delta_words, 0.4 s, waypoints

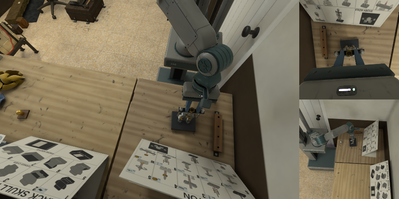R 157 507 192, -3 97 -24, -99 0 12, 31. Base. Camera 1526, -2 91 42, 100 2 0

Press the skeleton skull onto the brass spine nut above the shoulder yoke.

R up 14 away 2 tipaway 0 close 5 B500500500
